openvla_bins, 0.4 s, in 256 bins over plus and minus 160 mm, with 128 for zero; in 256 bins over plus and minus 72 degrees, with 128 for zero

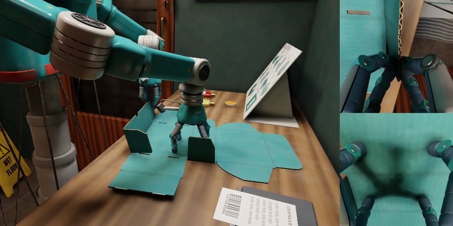R 60 91 681, 0 94 35, 83 -19 53, 96, tips 0 -55 123, 54 0 123, 0 55 123, -54 0 123. L -72 -37 893, 0 94 35, -81 21 -55, 4, tips 0 9 121, 10 0 121, 0 -8 120, -10 0 121. Base. Camera 340, 1 -94 -35

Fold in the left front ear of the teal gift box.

128 128 128 128 128 128 193 128 128 128 128 128 128 128 128 128 128 128 128 147 126 121 128 157 139 0 128 128 128 128 128 128 128 128 128 128 128 128 128 128 128
